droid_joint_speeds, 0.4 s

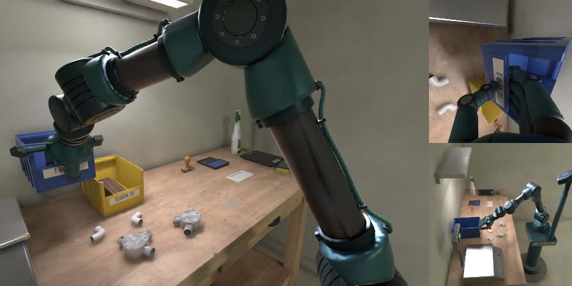R joints -31 24 95 23 19 16, 680 250 198, 70 0 -71, 71 -1 70, 2, tips 0 -13 143, 35 7 147, 12 7 147, -12 8 147, -35 8 147. Camera 2 386 434, 66 -70 -27, -72 -69 2

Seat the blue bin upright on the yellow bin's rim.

[0.34, -0.17, 0.22, -0.17, -0.10, -0.08, 1.00, 0.000, 0.005, -0.002, 0.000, -0.003, -0.002, 0.000, -0.002, 0.000, 0.000, -0.006, -0.003, 0.000, -0.003, -0.002]
